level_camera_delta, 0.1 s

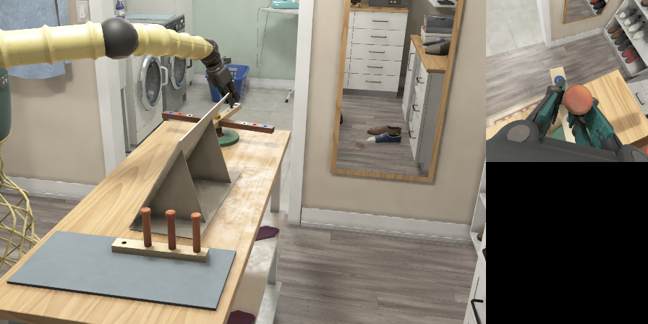R -37 593 1997, 39 86 32, 63 0 -77, 17. Camera 715, 0 40 92, 100 -1 0

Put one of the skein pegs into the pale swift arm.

R502500498500500500483
